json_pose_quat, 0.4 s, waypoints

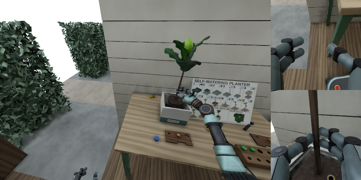R 749 -332 1081, 94 33 -1, 33 -95 0, 6, tips 0 -11 145, 12 12 147, -12 12 146. L 308 242 844, 77 -6 -63, -17 -98 -11, 42, tips 0 30 146, 12 -29 147, -12 -29 146. Base. Head 0 35. Camera 140 -1 1504, 82 0 -57, 0 -100 0
{"right": {"position": [0.749, -0.332, 1.081], "rotation": [0.117, -0.702, -0.117, -0.692], "gripper": 0.006, "thumb": [0.000, -0.011, 0.145], "index": [0.012, 0.012, 0.147], "middle": [-0.012, 0.012, 0.146]}, "left": {"position": [0.308, 0.242, 0.844], "rotation": [0.013, -0.897, 0.100, -0.430], "gripper": 0.042, "thumb": [0.000, 0.030, 0.146], "index": [0.012, -0.029, 0.147], "middle": [-0.012, -0.029, 0.146]}, "base": [0.000, 0.000, 0.000], "head": [0.002, 0.608]}

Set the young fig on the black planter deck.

{"right": {"position": [0.749, -0.333, 1.078], "rotation": [0.117, -0.702, -0.118, -0.693], "gripper": 0.000, "thumb": [0.000, 0.009, 0.134], "index": [0.012, -0.007, 0.138], "middle": [-0.012, -0.004, 0.138]}, "left": {"position": [0.308, 0.243, 0.844], "rotation": [0.012, -0.897, 0.099, -0.431], "index": [0.012, -0.030, 0.147]}}
